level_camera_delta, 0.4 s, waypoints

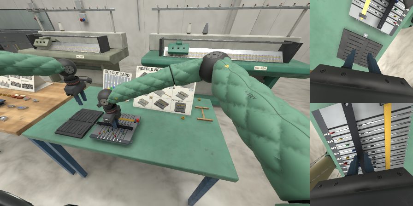R -240 516 451, 0 100 0, 20 0 98, 17. L -447 396 539, 0 100 0, -2 0 -100, 36. Base. Head 12 37. Camera 589, 0 60 80, 100 0 0

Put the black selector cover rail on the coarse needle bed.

R501504500500500500483 L499500500 B500500500
